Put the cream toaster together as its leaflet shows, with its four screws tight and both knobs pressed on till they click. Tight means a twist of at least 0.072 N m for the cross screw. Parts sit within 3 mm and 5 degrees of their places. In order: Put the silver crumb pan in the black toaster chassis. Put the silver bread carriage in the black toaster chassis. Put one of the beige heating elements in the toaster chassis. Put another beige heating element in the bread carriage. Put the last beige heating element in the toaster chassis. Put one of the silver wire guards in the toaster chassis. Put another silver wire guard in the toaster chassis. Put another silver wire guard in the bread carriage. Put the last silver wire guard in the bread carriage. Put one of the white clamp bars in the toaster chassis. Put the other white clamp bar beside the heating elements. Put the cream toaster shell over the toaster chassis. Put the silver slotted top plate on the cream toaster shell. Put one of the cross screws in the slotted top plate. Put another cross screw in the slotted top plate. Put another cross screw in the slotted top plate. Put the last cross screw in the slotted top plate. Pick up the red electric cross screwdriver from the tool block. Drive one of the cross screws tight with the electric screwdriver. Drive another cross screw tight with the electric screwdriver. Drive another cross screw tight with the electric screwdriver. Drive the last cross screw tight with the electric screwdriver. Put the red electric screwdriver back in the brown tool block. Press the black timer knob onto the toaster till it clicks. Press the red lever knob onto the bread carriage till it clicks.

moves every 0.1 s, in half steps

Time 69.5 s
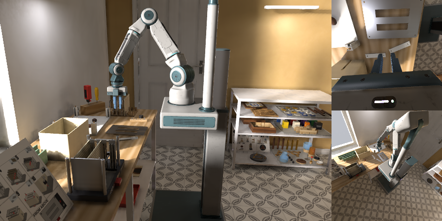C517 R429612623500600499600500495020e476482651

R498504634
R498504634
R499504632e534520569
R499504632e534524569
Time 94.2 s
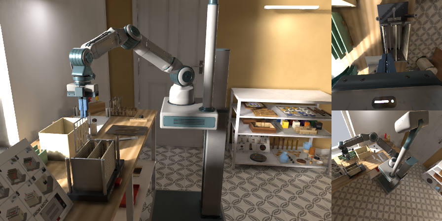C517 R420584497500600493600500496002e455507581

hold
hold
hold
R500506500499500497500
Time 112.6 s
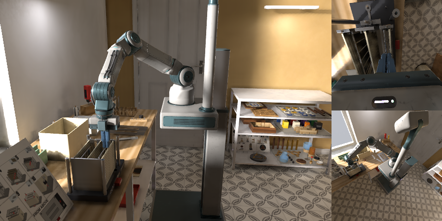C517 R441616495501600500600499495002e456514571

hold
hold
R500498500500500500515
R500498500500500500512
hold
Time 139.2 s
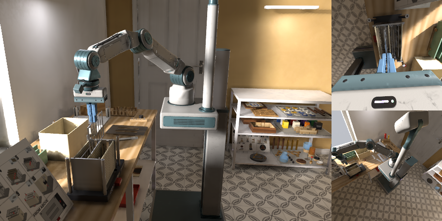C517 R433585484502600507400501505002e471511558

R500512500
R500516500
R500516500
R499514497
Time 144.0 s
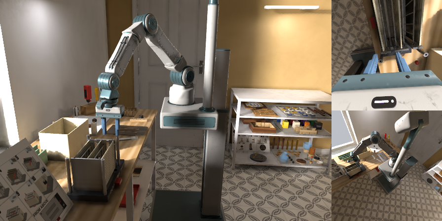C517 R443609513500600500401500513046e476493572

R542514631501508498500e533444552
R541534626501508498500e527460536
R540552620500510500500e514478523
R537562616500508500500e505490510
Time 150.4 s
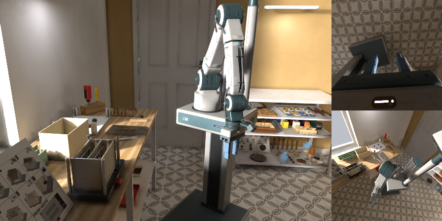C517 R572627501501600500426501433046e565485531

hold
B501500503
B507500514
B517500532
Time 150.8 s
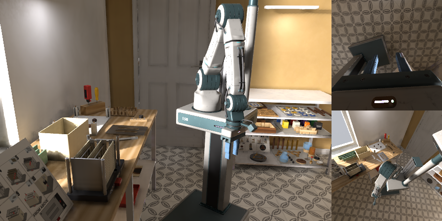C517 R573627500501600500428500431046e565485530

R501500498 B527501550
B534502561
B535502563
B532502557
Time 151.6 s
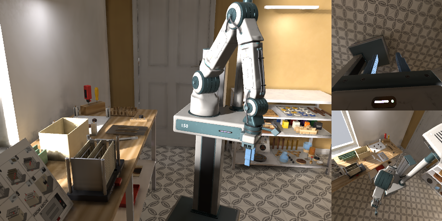C517 R587627489500600500446501416046e573485515

hold
hold
hold
R472500503500498500500
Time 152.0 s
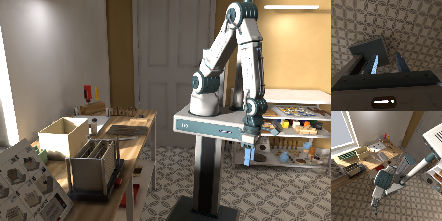C517 R587627489501600500445501416046e573485515

R442502506500494500500
R405502508500490500500
R384502511500486500500
R370502514500486500500
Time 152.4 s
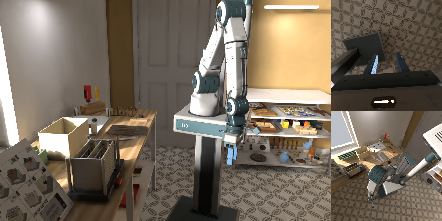C517 R567627491501600500452501412046e562484514

R365502514500486500500
R364504513500486500500
R365504514500484500500
R368504518500484500500
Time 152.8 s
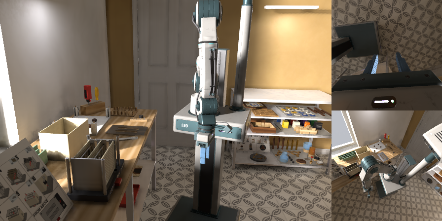C517 R540628493501600500462500408046e541483514

R367502522500486500500e394504525
R369502531501486503500e395504535
R370504540501486503500e399506543
R373504550500484500500e406506551
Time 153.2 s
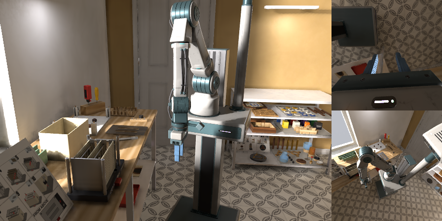C517 R514629500501600500472500404046e519484521

R378504558500482500500e409506561
R383502568500482500500
R388504576500482500500
R394504582500482500500
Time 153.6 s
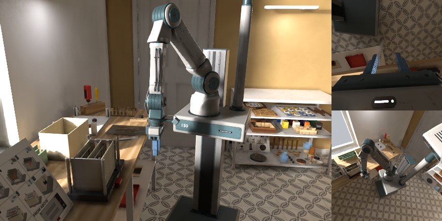C517 R490629514502600500485500401046e501486536

R396504585501482503500
R399502588501482503500
R398504589500482500500e444518607
R405504594500484500500e449520614
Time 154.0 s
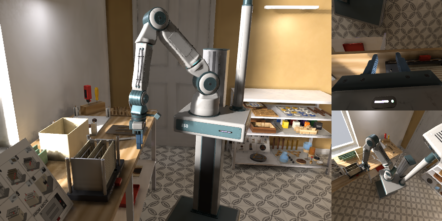C517 R469630532501600499498499400046e489488555

R414504602500484500500
R435504613500484500500
R452508624500484500500
R462508630502486501500
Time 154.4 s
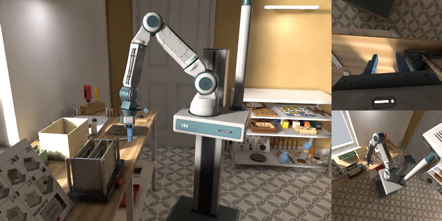C517 R457631555501600499509499400046e483492578

R465508629502486501500
R466508628500486500500e509520608
R465510629500484500500e515526611
R464510631500484500500e519528607
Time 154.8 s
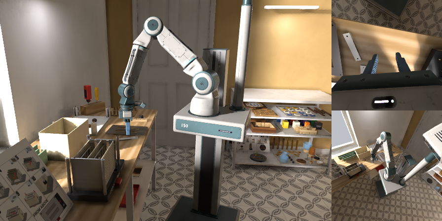C517 R450633582501600499520499402046e485496599

R466512628500486500500e522532599
R475530621500488500500e513542587
R484550611502488501500e505552574
R490556586502492501500e497552557
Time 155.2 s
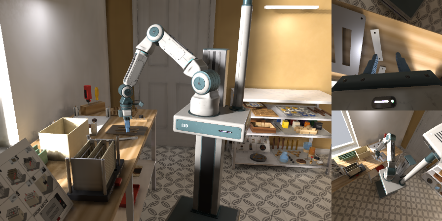C517 R445641606501600499528499404046e488505618

R496546559501494503500e495540537
R498526529
hold
hold
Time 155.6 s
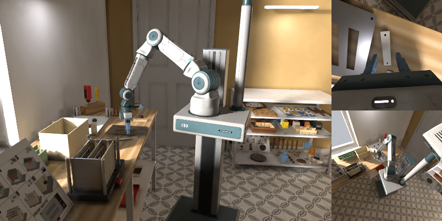C517 R444645611500600499530499405046e487510623

R500498500
R500504500
R501524503501502498500
R501546503
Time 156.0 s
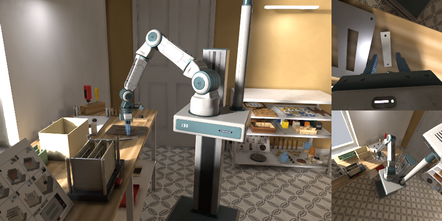C517 R444648612500600499529499404046e486511623

R500554500500502500500
R502546501
R502526501
R500510500
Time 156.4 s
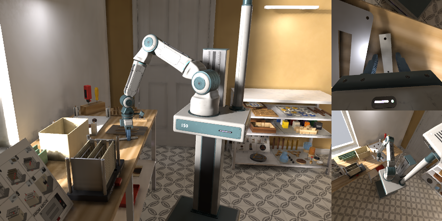C517 R444656612500600499529499404046e482518622

hold
hold
R500500500500500500460
R500500500500500500460
R501500498500500500460
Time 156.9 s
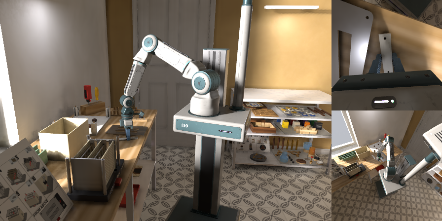C517 R444656612500600499529499404025e481518622

R500498500500500500490
R500498500500500500490
R500500500500500500490
hold
hold
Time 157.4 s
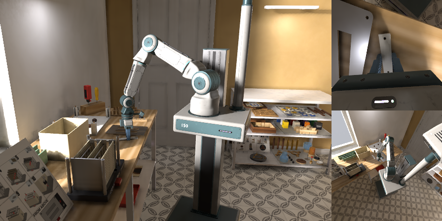C517 R444656611500600499529499404025e481518622

hold
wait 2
R500472500
R500444493
R496416469500504500500e534440488
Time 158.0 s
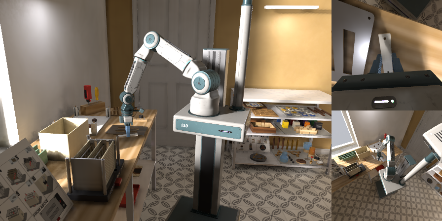C517 R444651611500600499528499404025e484514622

R494408439500506500500
R489418410500508500500
R487434390498510499500
R485448379499512497500
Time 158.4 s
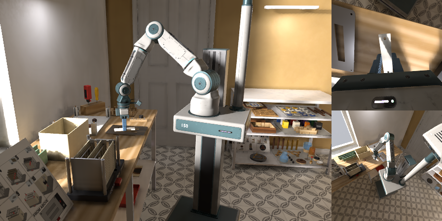C517 R442633592500600499522499402025e487501612

R484450376500512500500e489468429
R487452375500512500500
R486450377500512500500
R484452376500512500500
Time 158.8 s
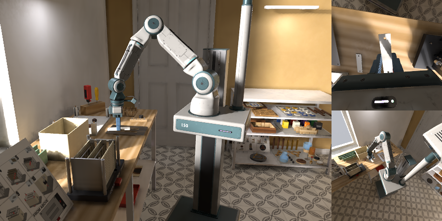C517 R439625570500600500515500401025e485495596

R484450376500510500500
R486452377500510500500e496490438
R486452377498512499500
R484454376498512499500
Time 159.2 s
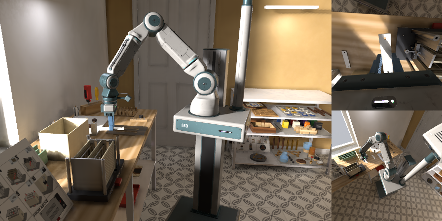C517 R436615545501600500507500400025e484492583

R484456376499512502500
R485462374499512502500e488508433
R487472383500512500500e483516437
R489500413500508500500e478524448
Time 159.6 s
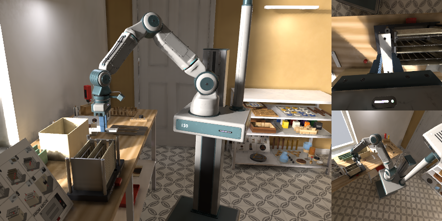C517 R433607517501600500497500400025e481493569

R494524446500504500500
R498526477
hold
hold
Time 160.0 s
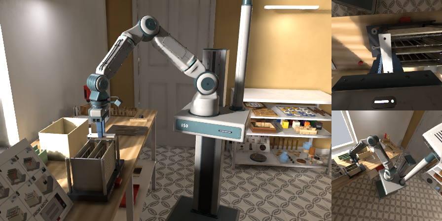C517 R432611512501600500496500400025e478497564

hold
hold
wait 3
R495508504500502500500
R493518507500504500500
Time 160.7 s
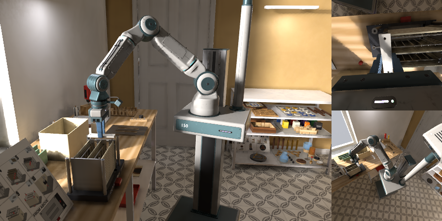C517 R432612513501600500495500400025e478497564

R494522506
R499520502
R500512500
hold
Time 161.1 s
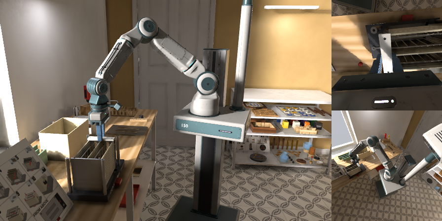C517 R431615513501600500495500400025e477499563

hold
hold
R500500500500500500515
R500500500500500500513
hold
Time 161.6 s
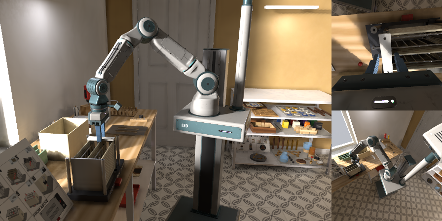C517 R431615513501600500495500400038e477499563

hold
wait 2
R499474509
R495454523500500500508
R485458561
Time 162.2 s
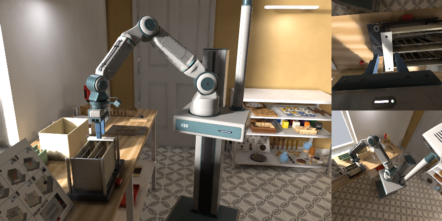C517 R431612514501600500495500400041e479497565

R476486601e509488565
R468512624e501500577
R467528631e495510575
R469538627500502500500e492518568
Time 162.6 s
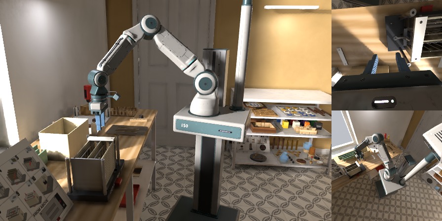C517 R425611538501600499495499400046e479496579

R470544625e490524567
R470546625e489530566
R470544625e490534567
R470544625
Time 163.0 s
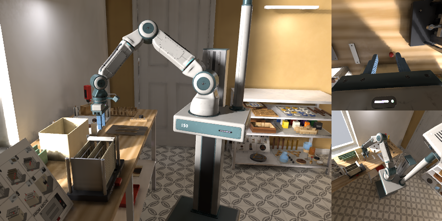C517 R419620564501600499494499400046e477502593

R470544625
R469544627
R469546623
R472558615e491562563
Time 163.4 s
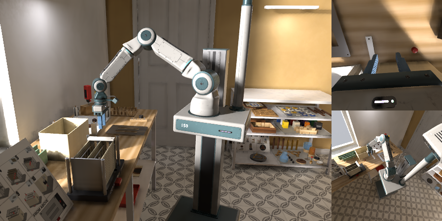C517 R413629589501600499494499400046e476511606

R475570598
R484572563
R492564531
R497538508
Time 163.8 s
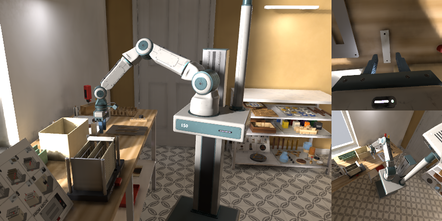C517 R409643604500600499493499400046e473524614

hold
R498500499
hold
R501504498
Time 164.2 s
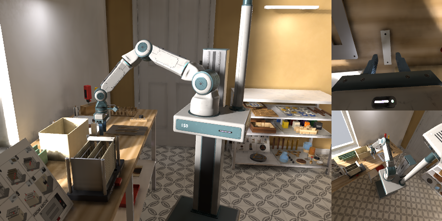C517 R409645604500600499493499400046e472525613

R503526499500502500500
R506548499
R504556500
R502546501
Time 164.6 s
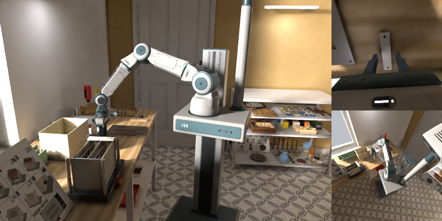C517 R410653604500600499493499400046e470530613

R502528501
hold
hold
hold
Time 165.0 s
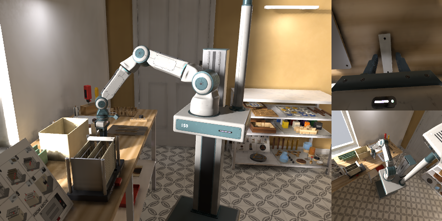C517 R410657604500600499493499400046e469533613

R500498500500500500460
R500500500500500500460
R500500500500500500466
hold
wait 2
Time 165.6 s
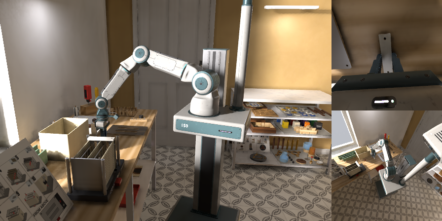C517 R410656604500600499493499400025e469533613

R500472500e511482509
R500440500
R500402500
R501382498
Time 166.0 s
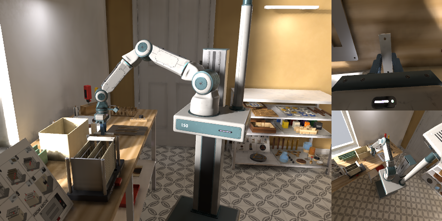C517 R410646604500600499492499400025e472525614

R499366497
R503366492e544422497
R506382461498500499500
R510404428
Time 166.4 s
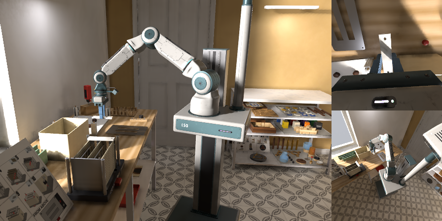C517 R410617599500600499493499400025e481509612

R514440393
R517470376
R521490366e490478437
R519492365e489484439
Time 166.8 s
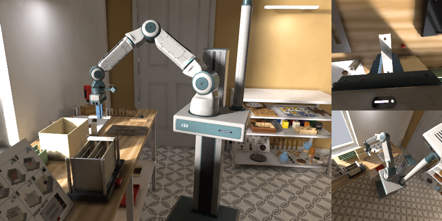C517 R414611574501600499493499400025e481500600

R519492365500498500500e489488436
R519492365e487490430
R519492365e489494429
R519492365e489498429
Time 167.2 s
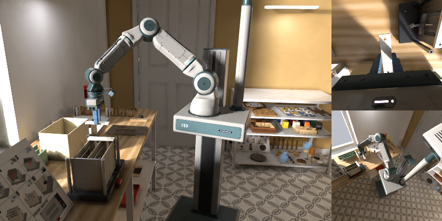C517 R418609546501600499493499400025e479498586

R519492365e489504429
R519492365
R519492365
R519492365500498500500
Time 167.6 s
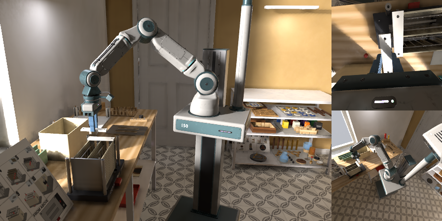C517 R422608519501600500494500400025e476499570

R519492365e489520424
R518492367
R518492367
R519492365
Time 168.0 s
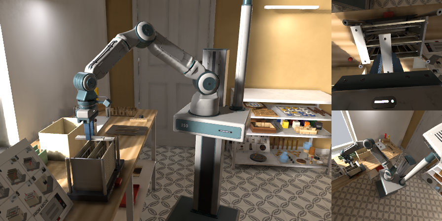C517 R426606492501600500494500400025e474504554

R521494366
R520498375499498502500e499544419
R513516409
R508532446
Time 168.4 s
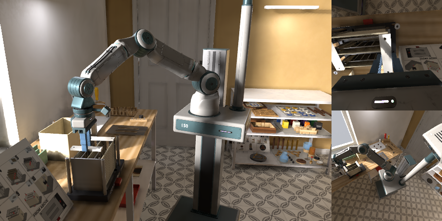C517 R429608470501600500495500400025e474512537

R502526478
R499510494
hold
hold
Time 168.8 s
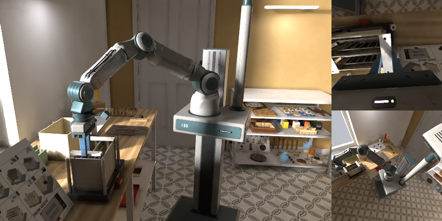C517 R429610468501600499495499400025e474515535

R502510501
R503520499
R502524501
R500520500
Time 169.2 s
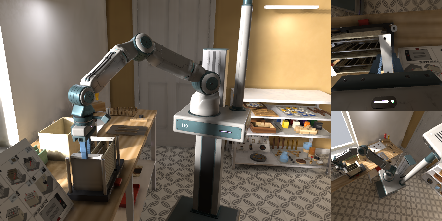C517 R429614468501600500495500400025e473516534

hold
R500504500
hold
hold
R500500500500500500514
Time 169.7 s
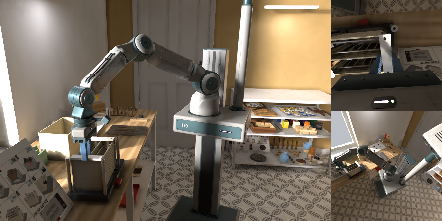C517 R429615468501600499495499400028e473517534

R500500500500500500513
hold
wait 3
R497474508
R492450523500504500488
